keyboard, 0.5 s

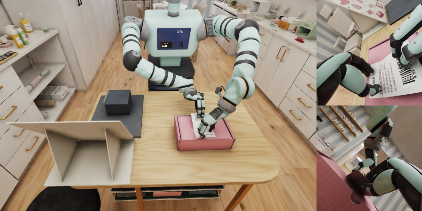R 178 474 504, 8 57 -82, 13 -82 -56, 0, tips 12 35 103, 17 46 104, 1 45 104. L 187 486 425, -1 100 0, 84 1 54, 29, tips 12 -17 104, 18 -59 105, 3 -59 104. Base. Camera 565, 0 64 77, 100 0 0

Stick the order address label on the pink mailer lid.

R> r1 w9 z19 thumb 1 -13 1 index 1 6 1 middle 1 7 1 L> z2 index 0 -1 0 middle 0 -1 1
